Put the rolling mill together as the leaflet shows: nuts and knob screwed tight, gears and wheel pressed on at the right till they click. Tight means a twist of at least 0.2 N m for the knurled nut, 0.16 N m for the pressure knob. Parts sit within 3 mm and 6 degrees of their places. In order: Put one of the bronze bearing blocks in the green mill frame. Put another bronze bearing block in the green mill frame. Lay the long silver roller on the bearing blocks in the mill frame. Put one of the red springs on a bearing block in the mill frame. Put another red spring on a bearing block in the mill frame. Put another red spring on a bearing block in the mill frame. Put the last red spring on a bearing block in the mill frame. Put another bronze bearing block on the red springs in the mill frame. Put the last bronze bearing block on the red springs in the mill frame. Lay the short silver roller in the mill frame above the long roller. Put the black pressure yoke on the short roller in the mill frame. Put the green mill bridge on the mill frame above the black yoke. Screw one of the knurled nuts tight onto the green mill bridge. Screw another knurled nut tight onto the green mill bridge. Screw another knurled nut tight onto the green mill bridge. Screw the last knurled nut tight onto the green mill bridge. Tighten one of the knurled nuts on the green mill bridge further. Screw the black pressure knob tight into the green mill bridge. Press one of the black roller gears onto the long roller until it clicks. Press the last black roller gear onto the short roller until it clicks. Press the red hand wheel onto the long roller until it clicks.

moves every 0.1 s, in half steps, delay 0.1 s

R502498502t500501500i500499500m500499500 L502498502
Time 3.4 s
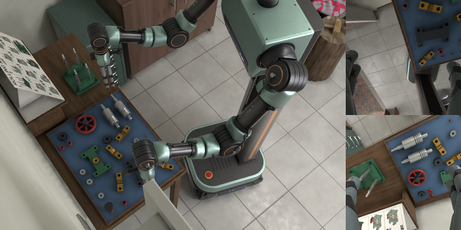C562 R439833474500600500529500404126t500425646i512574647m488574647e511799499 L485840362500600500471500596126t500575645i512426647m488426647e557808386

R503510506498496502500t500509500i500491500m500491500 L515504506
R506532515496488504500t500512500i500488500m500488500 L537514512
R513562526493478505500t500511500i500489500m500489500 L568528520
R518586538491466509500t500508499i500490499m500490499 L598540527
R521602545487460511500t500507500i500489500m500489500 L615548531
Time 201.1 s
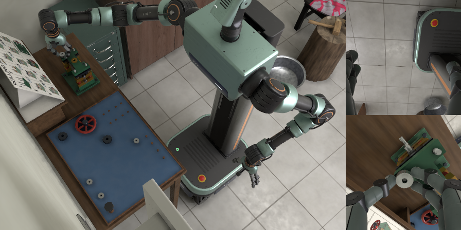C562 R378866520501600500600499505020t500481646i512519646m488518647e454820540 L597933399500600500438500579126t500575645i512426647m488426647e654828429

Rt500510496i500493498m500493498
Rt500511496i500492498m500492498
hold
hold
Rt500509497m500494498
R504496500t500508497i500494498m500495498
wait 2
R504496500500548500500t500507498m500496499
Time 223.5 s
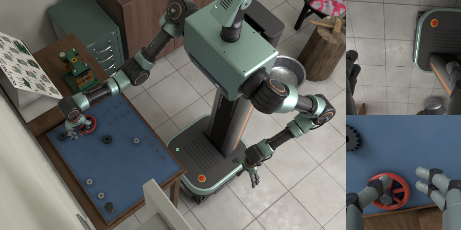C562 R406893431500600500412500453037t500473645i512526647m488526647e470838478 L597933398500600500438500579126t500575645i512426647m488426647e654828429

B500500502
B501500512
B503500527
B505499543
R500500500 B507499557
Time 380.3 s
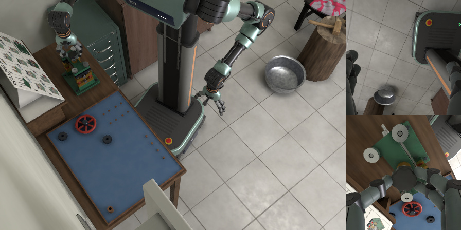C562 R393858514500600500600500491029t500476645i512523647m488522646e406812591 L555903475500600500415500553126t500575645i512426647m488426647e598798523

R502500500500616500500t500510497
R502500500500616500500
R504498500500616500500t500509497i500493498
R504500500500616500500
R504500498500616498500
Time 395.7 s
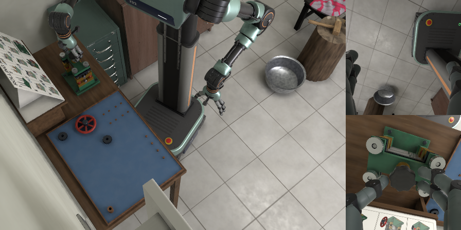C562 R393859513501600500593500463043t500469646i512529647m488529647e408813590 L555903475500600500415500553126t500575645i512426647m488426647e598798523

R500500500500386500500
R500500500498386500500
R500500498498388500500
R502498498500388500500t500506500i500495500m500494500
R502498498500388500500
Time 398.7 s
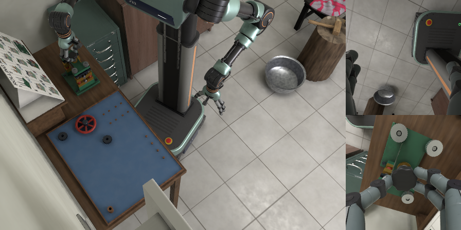C562 R393860514500600501445501417027t500477645i512523646m488520646e408813591 L555902475500600500415500553126t500575645i512426647m488426647e598798523

R505498493500618500500
R503498490500616500500
R503498490500616500500t500522491i500483494
R501498490500616500500
R501498492500616502500
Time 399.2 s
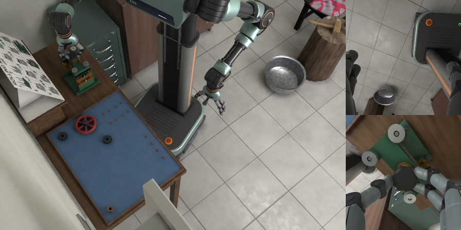C562 R394860514501600501402500519026t500478645i512523646m488521646e409814590 L555902475500600500415500553126t500575645i512426647m488426647e598798523

R499498492500614502500
R499498492498606500500
R497498494498566500500
R497498494t500520492i500483495
hold
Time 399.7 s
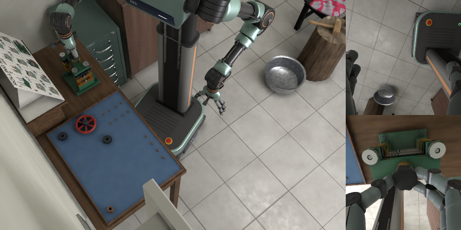C562 R394860514501600500445500584027t500479645i512523646m488521646e409814590 L555903475500600500415500553126t500575645i512426647m488426647e598798523

hold
Rt500514495i500487497m500489497
Rt500504499i500496499m500497499
Rt500499500i500501500m500501500
Rt500498500i500502500m500502500
Rt500497500i500503500m500502500
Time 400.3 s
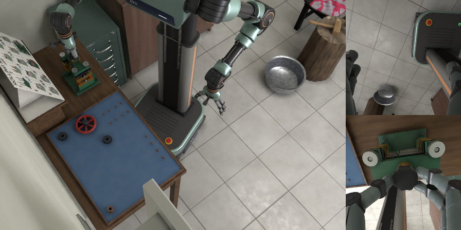C562 R394859513500600500446500584032t500477645i512526647m488524647e409814590 L555903475500600500415500553126t500575645i512426647m488426647e598798523

Rt500496500i500504500m500504500
Rt500493500i500506500m500506500
Ri500503500m500506500
Rm500504500
Rt500498501m500501500
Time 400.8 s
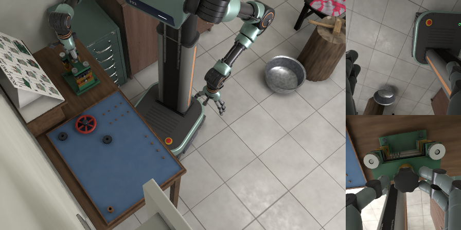C562 R394859513500600500446500584044t500470645i512531647m488531647e409814590 L555903475500600500415500553126t500575645i512426647m488426647e598798523

R500496500
R500482500t500499500
R500464498t500496500i500503500m500503500
R501444490496502500500
R501438474492502501500
R499458441484504500500t500499500m500501500
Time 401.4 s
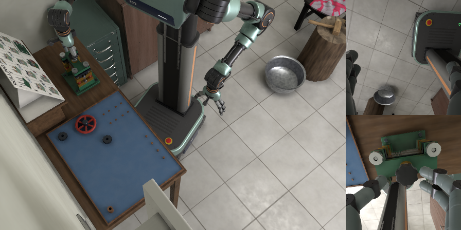C562 R394851511500600498447502585051t500465646i512533647m488533647e401809589 L555903475500600500415500553126t500575645i512426647m488426647e598798523

R496484411476504499500
R494508395474502497500
R495524385476500497500
R499532385482496498500
R503532384488488499500
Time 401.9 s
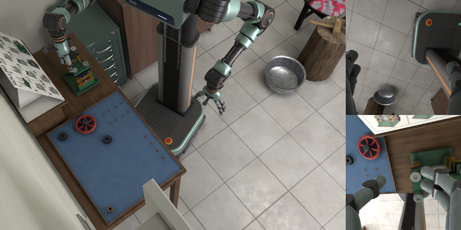C562 R392851486502598478449520584052t500465646i512533647m488534647e418827564 L555903475500600500415500553126t500575645i512426647m488426647e598798523

R509530382494482499500
R515524385498476500500
R517516383504468500500
R514506381508462503500
R501494381511456507500
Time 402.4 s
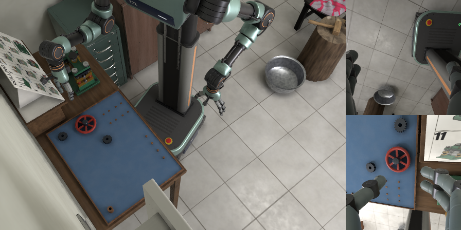C562 R395857458508597477435523572052t500465646i512534647m488534647e429828534 L555903475500600500415500553126t500575645i512426647m488426647e598798523

R486482390515452512500
R461472403519454514500
R444470427520462516500
R448488462517476514500
R463504488509488509500
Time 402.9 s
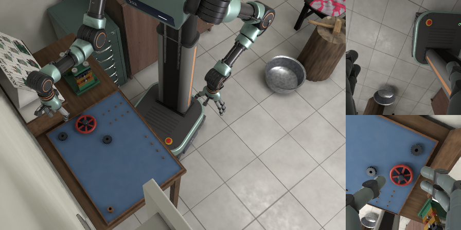C562 R387852429503600498409504541052t500465646i512534647m488534647e422808498 L555903474500600500415500553126t500575645i512426647m488426647e598798523

R482508502
hold
hold
R500498502500500502500
hold
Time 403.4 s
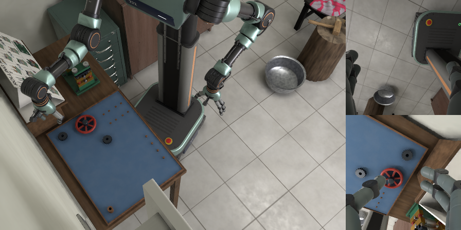C562 R384853428501600500407500538052t500465646i512534647m488534647e420807498 L555903475500600500415500553126t500575645i512426647m488426647e598798523

hold
hold
hold
R501500506
R501500506
hold
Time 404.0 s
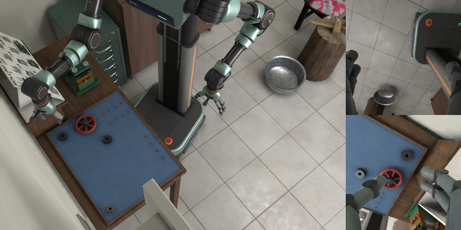C562 R384854429500600500407500538052t500465646i512534647m488534647e421807498 L555903475500600500415500553126t500575645i512426647m488426647e598798523

hold
hold
R500504504e498506500 L500506502e500508500
R500516504e498518500 L500516502e500518500
R500528502e498530500 L500528502e500532500
R500540502e498538500 L500540502e498540500
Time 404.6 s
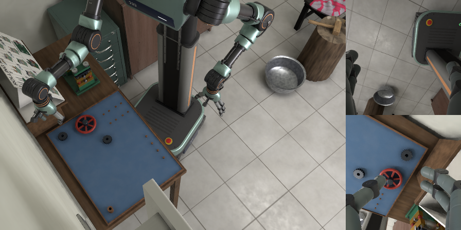C562 R384857429500600500407500538052t500465646i512534647m488534647e421811498 L555906475500600500415500553126t500575645i512426647m488426647e598802523

R500548502e500542502 L500550502e494548501
R502550502e500544502 L500550502e494548501
R500542502e500542500 L500542502e498544500
R500538502e498542500 L500538502e502542498
R500542502e498544500 L500542502e500544500
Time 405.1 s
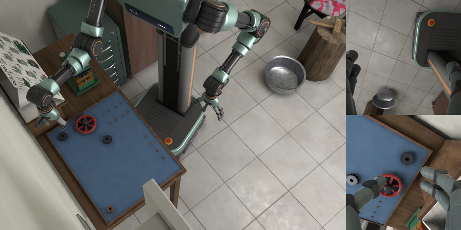C562 R384870429500600500407500538052t500465646i512534647m488534647e421822498 L555919475500600500415500553126t500575645i512426647m488426647e597814523

R500542502e500542500 L502544502e500544500
R502542502e500542500 L500542502e500544500
R500538502e500542500 L500540502e500542498
R500538502e500542500 L500540502e502542498
R500538502e498542500 L500540502e500542498
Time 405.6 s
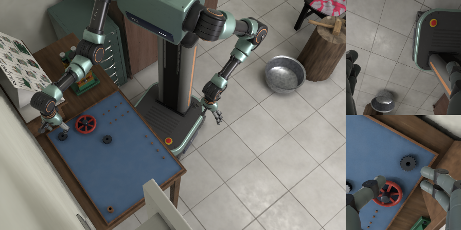C562 R384881429500600500407500538052t500465646i512534647m488534647e421832498 L555930475500600500415500553126t500575645i512426647m488426647e597823524

R502542502e500542500 L500542502e500544500
R502542502e500542500 L500542500e500544500
R500540502e498542500 L500538500e500542498
R500532502e498540500 L500532502e506538499
R500518502e498532498 L502520502e508526497
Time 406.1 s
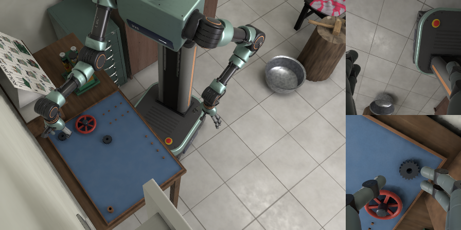C562 R384893429500600500407500538052t500465646i512534647m488534647e421845498 L555942475500600500415500553126t500575645i512426647m488426647e597837523

R500508502 L502510502
hold
hold
hold
hold
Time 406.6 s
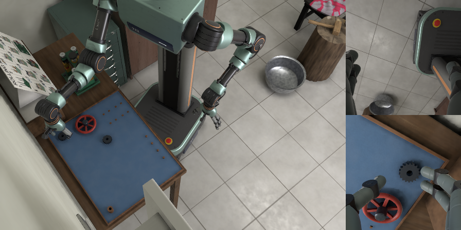C562 R384894429500600500407500538052t500465646i512534647m488534647e421847498 L555943475500600500415500553126t500575645i512426647m488426647e598838523

R494512515
R489524525498500498500
R491538523
R497544512
R500540504
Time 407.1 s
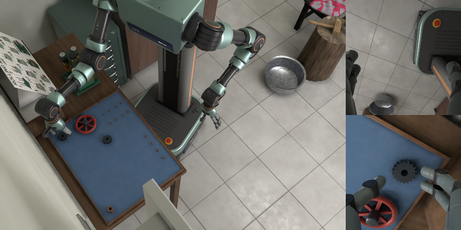C562 R382901432501600500407501538052t500465646i512534647m488534647e420850502 L555943475500600500415500553126t500575645i512426647m488426647e598838523

R500528500
R502514502
hold
L500498502
R500500502t500504500i500496500m500496500
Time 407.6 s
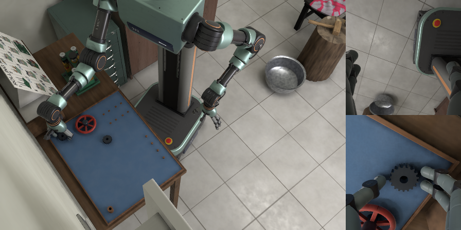C562 R382905432501600500407501538052t500465646i512533647m488534647e420851502 L555943475500600500415500553126t500575645i512426647m488426647e598838523

Rt500512500i500488500m500488500
Rt500512500i500488500
Rt500502500i500499500m500499500
Rt500507498i500495499m500495499
Rt500516494i500488496m500490496
Rt500524490i500481494m500482494
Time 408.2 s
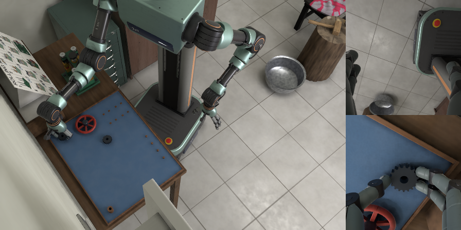C562 R382905432501600500407501538035t500474646i512526647m488526647e420851502 L555943475500600500415500553126t500575645i512426647m488426647e598838523

Rt500524490i500479493m500482494
Rt500524490i500478493m500481494
hold
Rt500518494i500483495m500485496
Rt500516495i500485496m500487497
hold
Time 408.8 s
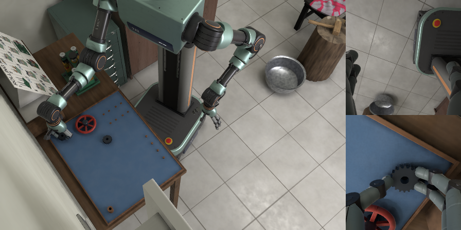C562 R382905432501600500407501538030t500477644i512525646m488523646e420851502 L555943475500600500415500553126t500575645i512426647m488426647e598838523

hold
hold
Rt500516494i500486496m500488496
R500498500
hold
Rt500515495m500489497
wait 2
R500484500
R500462500
R503430494496500500500
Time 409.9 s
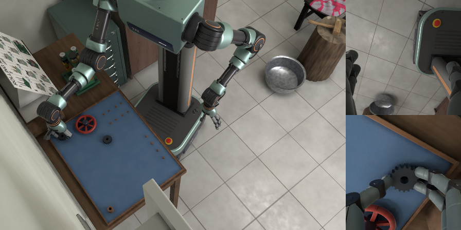C562 R382903432501600500407501538031t500476645i512524646m488523646e420850502 L555943475500600500415500553126t500575645i512426647m488426647e598838523

R504406486492500499500
R507386475484500498500t500517494i500485496m500487496
R508382465478500496500t500520493i500483495m500486495
R508378461472498495500t500522491i500481494m500484494
R507378458468498494500
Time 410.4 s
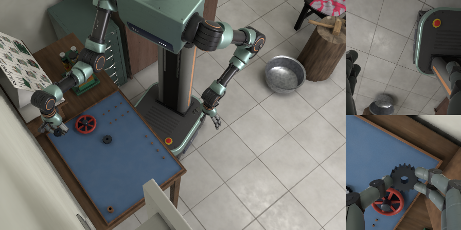C562 R384880426502599489407506537030t500476645i512524646m488523646e419847499 L555943475500600500415500553126t500575645i512426647m488426647e598838523

R506382462466496494500t500521492i500482494m500484495
R508378465464496496500
R507376471464496496500
R507378477462494494500
R502376486460492494500
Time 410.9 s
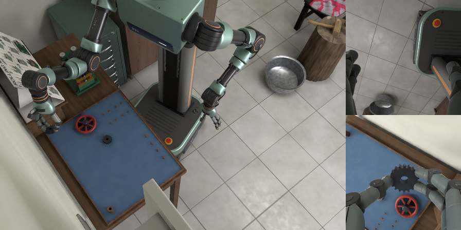C562 R386844414508589456407522529030t500476645i512524646m488523646e413839494 L555943475500600500415500553126t500575645i512426647m488426647e598838523

R498376498460492494500
R496376518460492494500
R492382537460490494500
R487408565468488494500
R482444589478486496500
